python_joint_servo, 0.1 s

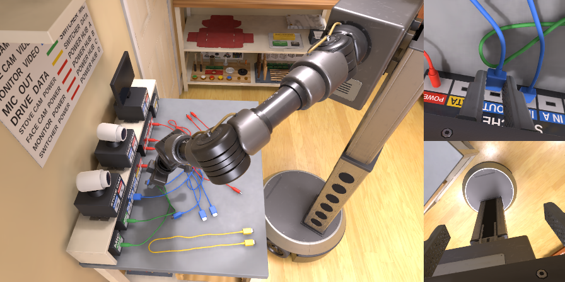R joints 141 23 -80 131 -74 54 -149, 294 -119 512, 0 0 -100, 0 -100 0, 110. L joints 61 81 -100 96 -29 -27 126, 441 634 48, 41 25 -88, -51 86 0, 20. Torso joints 891. Base. Camera -53 916 924, 39 -50 -78, -80 -60 -1
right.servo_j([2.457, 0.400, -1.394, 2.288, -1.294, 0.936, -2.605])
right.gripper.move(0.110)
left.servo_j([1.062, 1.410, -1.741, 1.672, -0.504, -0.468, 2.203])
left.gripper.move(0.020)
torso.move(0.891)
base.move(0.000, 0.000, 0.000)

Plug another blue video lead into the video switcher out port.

right.servo_j([2.457, 0.401, -1.392, 2.289, -1.293, 0.937, -2.602])
left.servo_j([1.049, 1.373, -1.732, 1.583, -0.503, -0.437, 2.225])
left.gripper.move(0.000)
